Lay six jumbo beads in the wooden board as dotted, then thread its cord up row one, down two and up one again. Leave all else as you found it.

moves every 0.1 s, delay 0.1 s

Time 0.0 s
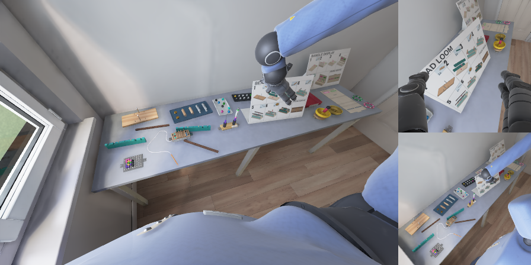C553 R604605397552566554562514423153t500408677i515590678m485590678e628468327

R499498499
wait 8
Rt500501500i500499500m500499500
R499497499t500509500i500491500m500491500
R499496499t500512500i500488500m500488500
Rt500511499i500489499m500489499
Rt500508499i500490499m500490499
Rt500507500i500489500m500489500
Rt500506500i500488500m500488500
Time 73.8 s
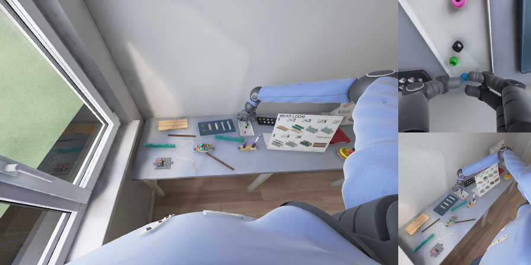C553 R600704437524587542408506539008t500483658i515515661m485511658e650566341

R502504499525510491500e490523504
R500505498521508492500e486522507
R498504498515505494500e487518506
R499502498509503496500e491512504
hold
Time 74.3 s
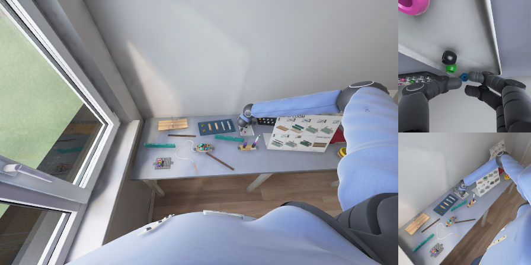C553 R602705438543562566416501554008t500483658i515515660m485511658e647576342

R499499499
hold
Rt500505498
Rt500503499i500496498
Rt500501500i500499500
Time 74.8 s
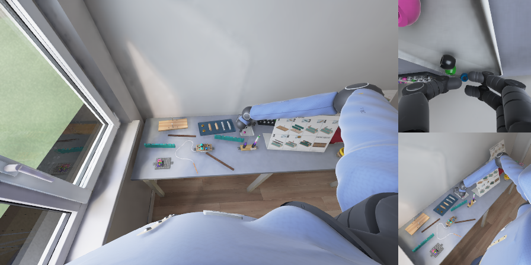C553 R602706438544559568416500555008t500483659i515515660m485511658e646577343

Rt500499499i500502500m500501500
Rt500497499i500503500m500503500
Rt500496499i500505500m500505500
Rt500494500i500508501m500508501
Ri500508500m500508501
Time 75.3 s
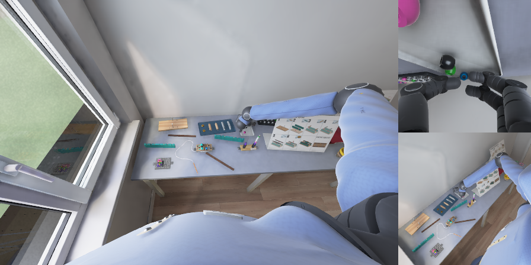C553 R602706438544559568416500555012t500480658i515517660m485513658e646577343

Rm500506501
Ri500505500
Ri500503501m500502501
hold
hold
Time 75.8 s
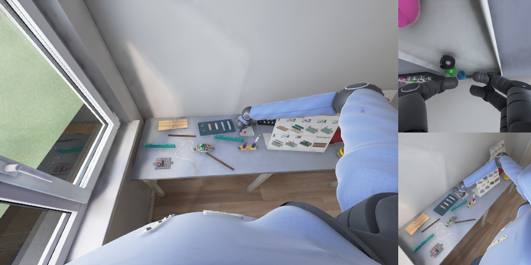C553 R602706438544559568416500555025t500476658i515524659m485521659e646577343

R499498499499500500500i500501501
R499498499496500502500i500500501
R500498500492501506500
R501497501486501510500i500499501
R502497502480500513500e507487497
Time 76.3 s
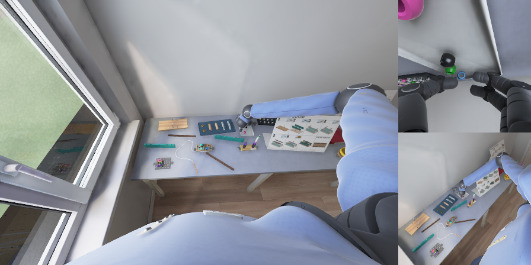C553 R602706438542565564417500555025t500476658i515524660m485522660e647577342

R502496502477500514500i500499500
R501496502476500516500i500499499
R501497502475500516500i500499499
R502497502476500516500
R501498502477500515500
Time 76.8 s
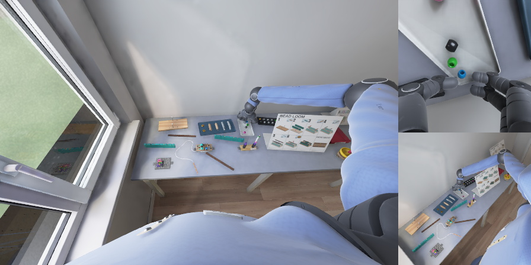C553 R602706438521592532416500555025t500476658i515523660m485522660e649571341

R501499501481500513500
R500498501487501509500
R499498500492501505500
hold
hold
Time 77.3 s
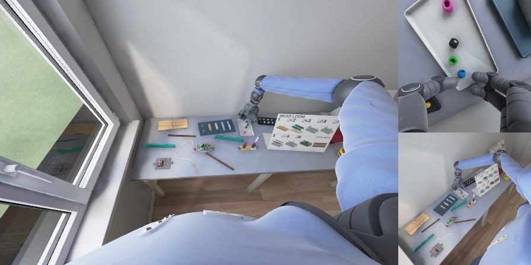C553 R602707438502600504417500555025t500476658i515523660m485522660e643572346

hold
hold
hold
R501500497501502499500
R502501495503504498500
R502501493504505497500e505501496
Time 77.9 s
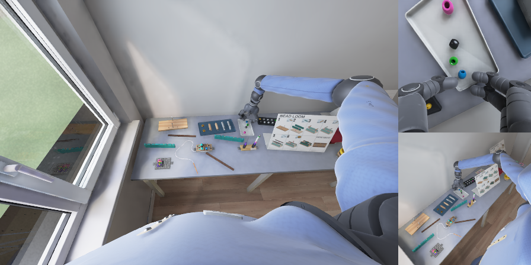C553 R603707437503600504418500557025t500476658i515523660m485522660e643572346

R502501494504505497500
R501500496503503498500
hold
hold
hold
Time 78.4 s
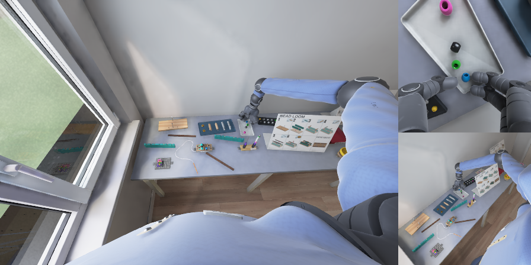C553 R603708436507599508421500562025t500476658i515523660m485522660e645572344

hold
Rt500508500i500492500m500495500
Rt500510500i500490500
Rt500504500i500495500m500495500
Rt500502500i500495500m500495500
Rt500497500i500500499m500495500
Rt500500499i500498499m500499499
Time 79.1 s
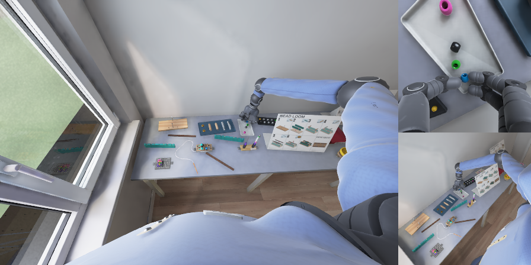C553 R603708436506599508421500562011t500482659i515516660m485517660e645572344

Rt500502498i500497499m500499499
Rt500506497i500495498m500498498
Ri500495498
Ri500494498
Rm500498500
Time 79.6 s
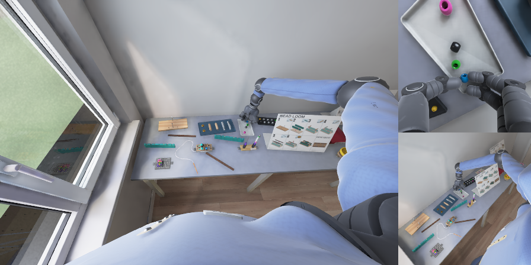C553 R603708436506599508421500562009t500483658i515515660m485513658e645572344

Ri500493497
Rt500505498
hold
hold
R499492499
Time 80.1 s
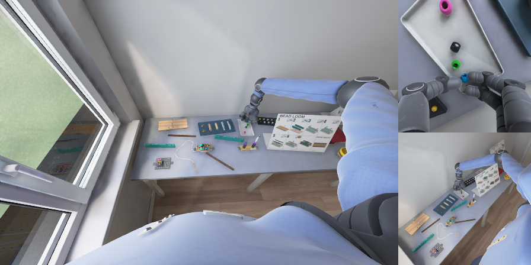C553 R603708436506599508421500562008t500483658i515515661m485511658e645572344

R499484499
R497476497501500500500
R494471494503499500500
R483470486508496499500
R471473477512494499500e524489480
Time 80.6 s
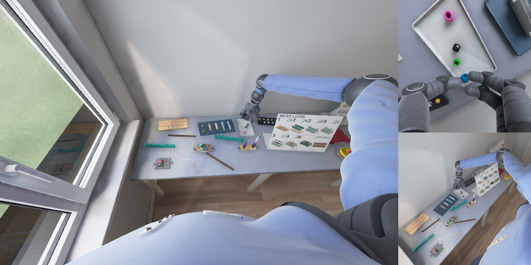C553 R602700435506599511421498561008t500483658i515515661m485511658e649568342

R461479468513493500500e522494480
R454483465512492500500e517498484
R451490464509492500500i500492496m500499500e508502492
R449495463507492500500e500505499
R449498463505492500500e497507503
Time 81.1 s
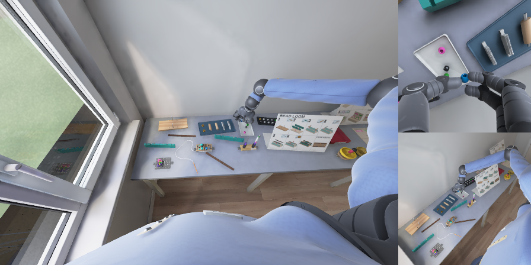C553 R582689420505595532414488549007t500483658i515515661m485511658e659564334

R450499463503491501500e492507506
R450499463501491501500
R451500463500492501500
R450500463499492501500e482509515
R450499464498491502500e479506516
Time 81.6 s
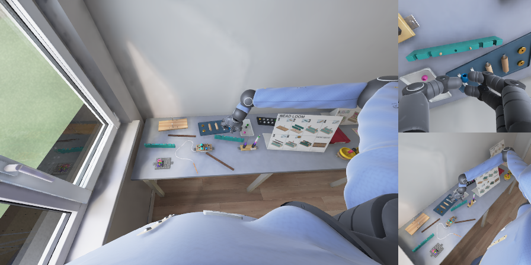C553 R555689401499593538407485534007t500483658i515515661m485510658e653568338

R449498464497491502500e478505518
R451499464496491502500e476508517
R452501465496491502500e477510516
R453502466496491503500e477511514
R460504471497492503500e482510511
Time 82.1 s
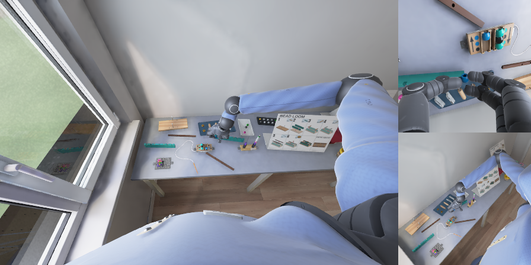C553 R529690382490594533403483520007t500483658i515515661m485510658e640572349

R469506477497494503500
R482509486498496502500
R492510494
R498507498
hold
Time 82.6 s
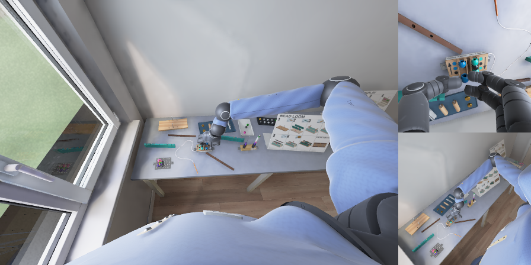C553 R515694372484595528403480511007t500483658i515515661m485510658e633577353

hold
hold
hold
R498504501
R498510502
R498513502
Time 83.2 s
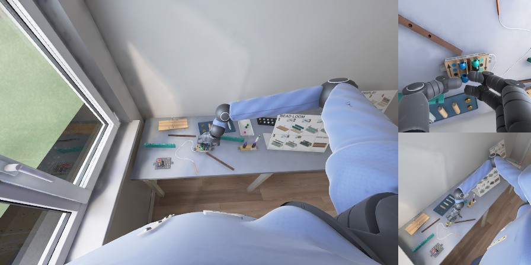C553 R515696373484595528403480511007t500483658i515515661m485510658e633578353

R499511501500500501500
R499508498
R499504495
Rt500504498i500491495
hold
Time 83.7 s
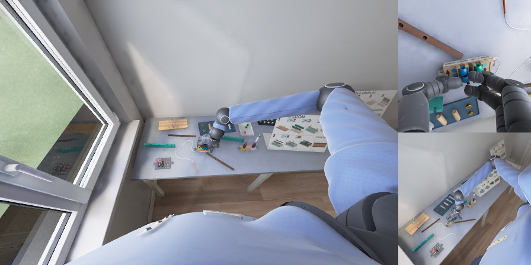C553 R515701372483595527403479511007t500483658i515515661m485510658e633582351

hold
Rt500502499i500496498
Rt500500499i500500501
Rt500498500i500502500m500502500
Rt500497500i500503500m500503500
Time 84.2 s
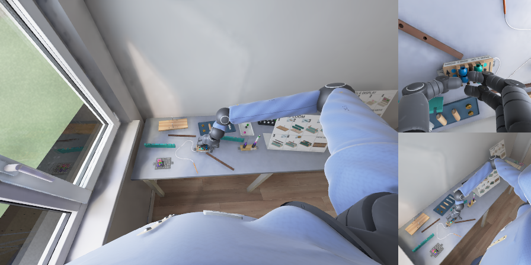C553 R515701372483595527403479511008t500483658i515515661m485510658e633582351

Rt500496500i500505499m500505500
Rm500507501
hold
hold
hold
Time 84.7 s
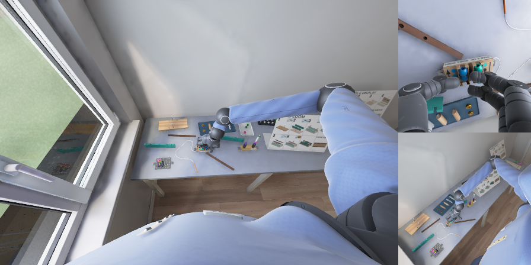C553 R515701372483595527403479511017t500479658i515519660m485518659e633582351

Ri500502501
hold
hold
hold
Ri500503501
hold
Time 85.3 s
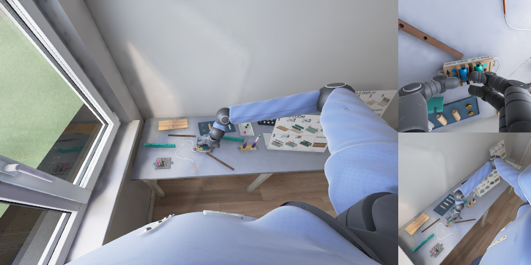C553 R515701372483595527403479511018t500478658i515519660m485518659e633582351

hold
R499494499
R499490499500500499500
R498487501499499497500i500500501
R496487503497498495500i500499500m500501501e485486513
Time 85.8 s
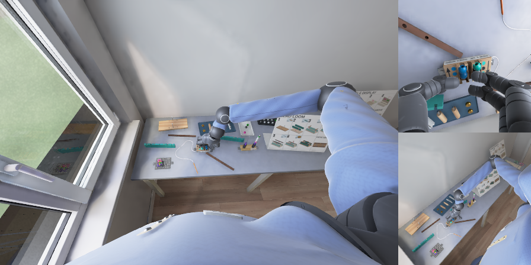C553 R515699372483595527403480511019t500478658i515522661m485518659e633581352

R493491507494495489500i500498499e464482525
R490495511492492484500e445480533
R488498511491491483500m500501500e435476534
R490498510491492484500e438471530
R494499506494495489500e453476520
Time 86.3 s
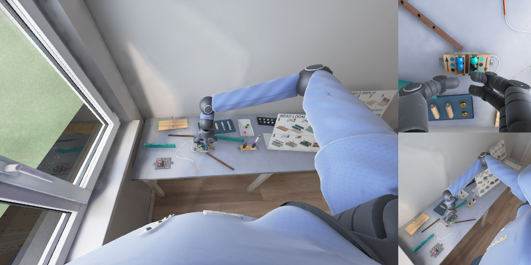C553 R511696376502599515400502500019t500478658i515520660m485519660e613571364

R497501503497498494500e472484511
R499501500499499497500
hold
hold
hold
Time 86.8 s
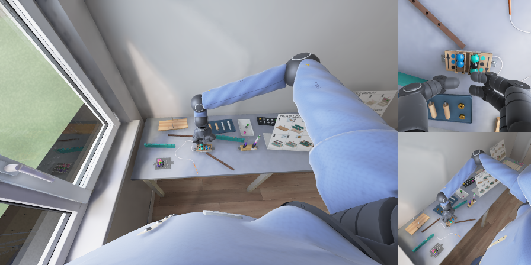C553 R511697378509599511401510496019t500478658i515520660m485520660e599564370

hold
R499499499
R500501499
R500502499
R499503499
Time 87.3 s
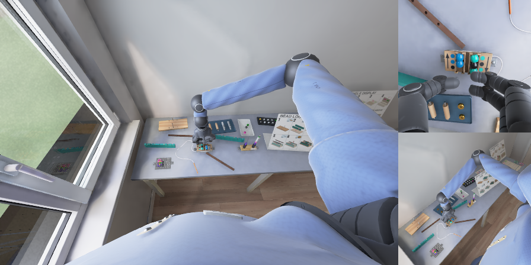C553 R511698378510599511401510496019t500478658i515520660m485520660e599564370

R499504499
R499505499
R499504499
R499504499
R500504499
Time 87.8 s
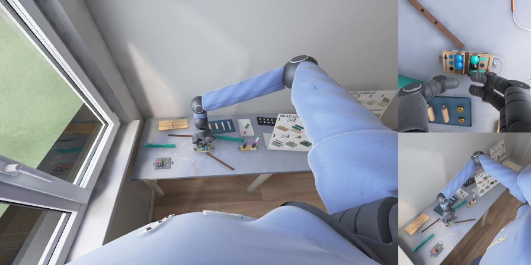C553 R511700378509599511401510496019t500478658i515519659m485520660e598566370

Ri500501502
R500498499i500502503
Ri500502504
Ri500502503
R500500499i500502503
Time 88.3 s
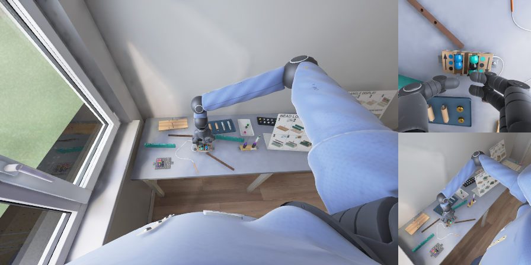C553 R510700378509599510401510496019t500478658i515519660m485520660e599566370

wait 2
R501497499i500503502
R501493498
R495492498
R489492498i500499499
R487495499e486495504
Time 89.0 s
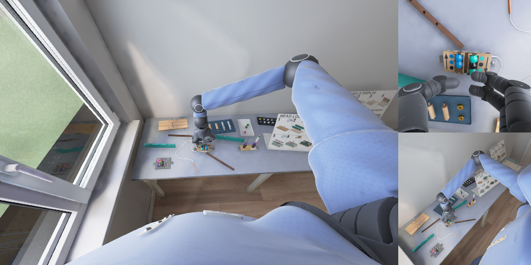C553 R509698378509599511401510496020t500478658i515522662m485520660e598565370

R489497499e486490505
R493498499i500499499
hold
hold
hold
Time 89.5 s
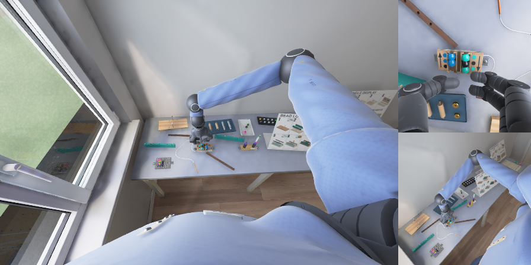C553 R506696377510599511401510496019t500478658i515520660m485520660e593561372

R499499499
hold
hold
hold
R500492499
R501485500
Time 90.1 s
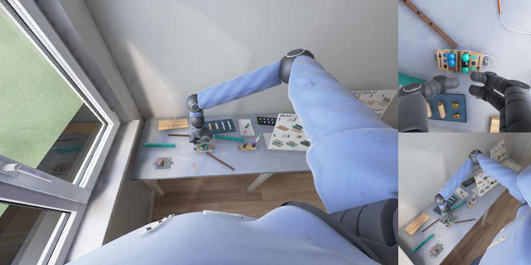C553 R506696377510599511401510496019t500478658i515520660m485520660e593561372

R507478503503500501500
R516476507506499503500
R531479512510498506500e552486483
R544484518512497507500e566483476
R552489522512497506500e569484471
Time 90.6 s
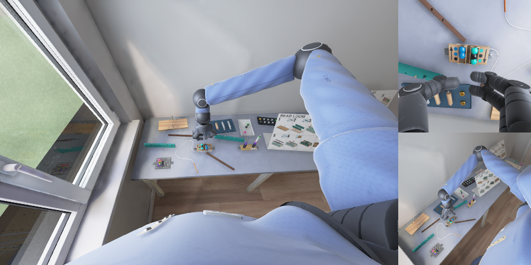C553 R514687381505598519400506496019t500478658i515520660m485520660e607555368

R555494524510498503500e566493469
R555496525507499501500e560499467
R555498526506499499500e552499468
R555500525505499498500e546501468
R557498527504500498500e543498468
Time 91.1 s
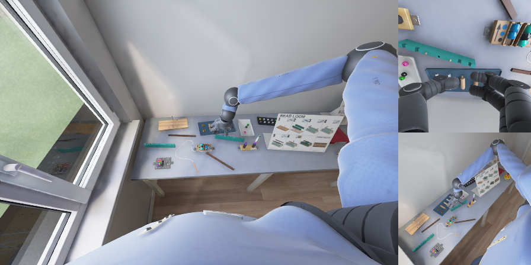C553 R542684395499594534400502493019t500478658i515520660m485520660e637550353

R557499526502501497500e535498472
R555498526500501497500e529497477
R555500527499500496500e523497480
R555505526498500496500e519501483
R552511525498501497500e514504488
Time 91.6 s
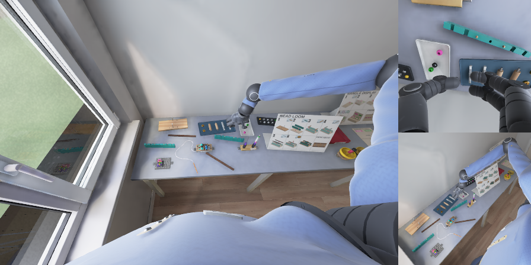C553 R572685410504593536401507493019t500478658i515520660m485520660e654548339

R548520523498501497500
R539523519498500498500
R528523513498500499500
R515520507
R506515502e497508503
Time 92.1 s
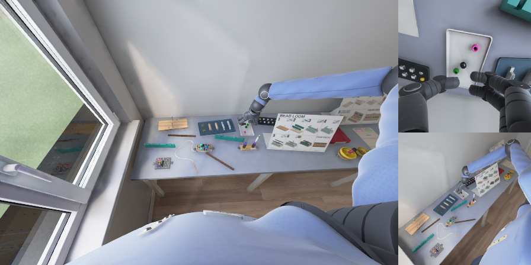C553 R595695421507595531401510493019t500478658i515520660m485520660e658552335

R501507500
R499501499
hold
hold
hold
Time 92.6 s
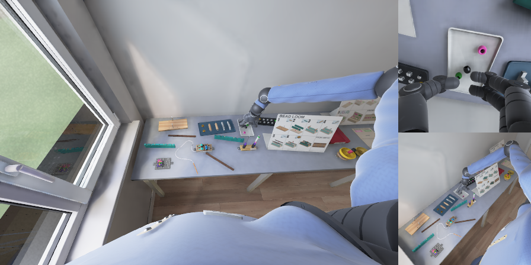C553 R597701422508595532401510493019t500478658i515520660m485520660e658555335

R498502499
R498507499
R498511499500499500500
R498512499
R499510499
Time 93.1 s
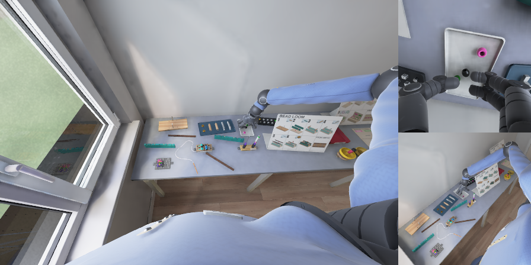C553 R597705422507595532401510492019t500478658i515520660m485520660e657557336

R499508499
R499504499
hold
hold
hold
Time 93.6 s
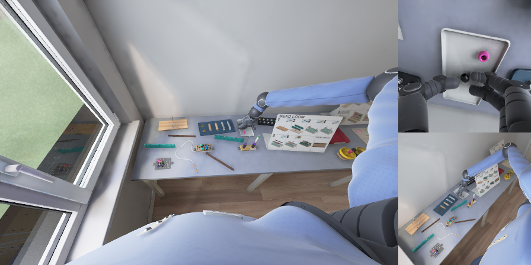C553 R597708422507595532401510492019t500478658i515520660m485520660e656559337

R499498499
hold
hold
hold
hold
